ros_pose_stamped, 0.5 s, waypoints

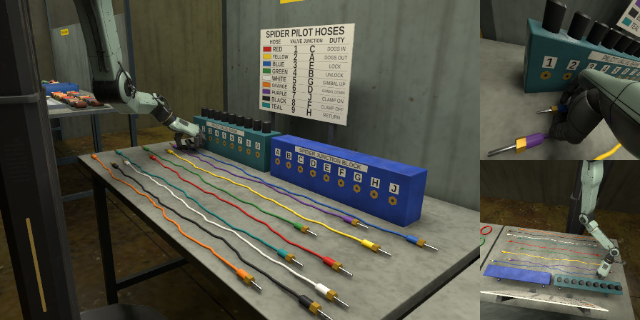R 437 391 3, 14 22 -96, 93 -36 5, 14, tips 22 33 129, 23 79 130, 8 52 90, -13 48 80. Base. Camera 62 -1089 415, 36 89 -29, 93 -38 0
pose: {position: {x: 0.4370, y: 0.3910, z: 0.0032}, orientation: {x: -0.816, y: -0.563, z: -0.123, w: 0.052}}
gripper: {position: 0.0139}
thumb: {thumb_x: 0.0223, thumb_y: 0.0328, thumb_z: 0.1290}
index: {index_x: 0.0231, index_y: 0.0793, index_z: 0.1304}
middle: {middle_x: 0.0079, middle_y: 0.0524, middle_z: 0.0897}
ring: {ring_x: -0.0132, ring_y: 0.0484, ring_z: 0.0801}
base: {forward: 0.0000, left: 0.0000, turn_left: 0.000}

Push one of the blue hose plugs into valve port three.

pose: {position: {x: 0.4369, y: 0.3916, z: 0.0027}, orientation: {x: -0.819, y: -0.558, z: -0.120, w: 0.055}}
gripper: {position: 0.0047}
thumb: {thumb_x: 0.0224, thumb_y: 0.0380, thumb_z: 0.1283}
index: {index_x: 0.0239, index_y: 0.0700, index_z: 0.1307}
middle: {middle_x: 0.0078, middle_y: 0.0524, middle_z: 0.0893}
ring: {ring_x: -0.0137, ring_y: 0.0484, ring_z: 0.0801}
